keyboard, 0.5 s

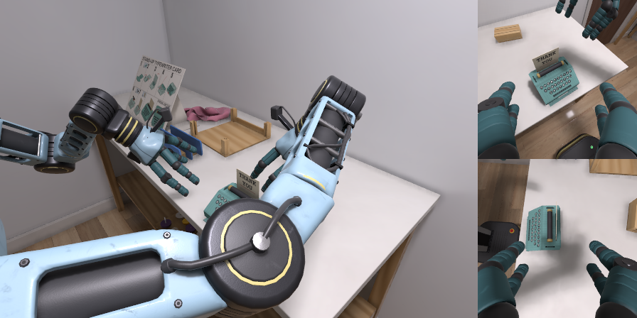R 80 344 516, -34 85 40, 73 -3 68, 88, tips 19 -53 131, 19 52 131, -19 52 131, -19 -52 131. L -123 343 528, 72 69 12, 17 0 -99, 112, tips 19 66 131, 19 -67 131, -19 -66 131, -19 66 131. Base. Camera 528, -1 52 86, 100 2 0

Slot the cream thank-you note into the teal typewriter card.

esc
